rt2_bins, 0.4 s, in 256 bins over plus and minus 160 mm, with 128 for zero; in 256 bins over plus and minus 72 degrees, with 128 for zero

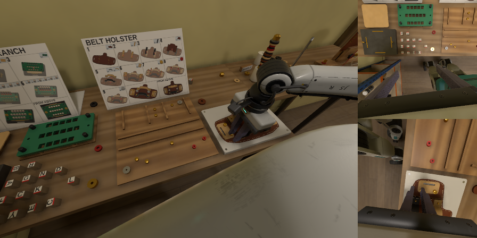R 285 -337 37, 2 -1 -100, 99 -14 2, 22. L 298 311 314, 0 0 -100, 0 -100 0, 128. Base. Head -25 52. Camera 136 -30 474, 56 -27 -78, -43 -90 0

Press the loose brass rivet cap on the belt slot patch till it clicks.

0 128 128 141 128 128 128 210 128 128 128 128 128 128 0 128 128 128 128 128
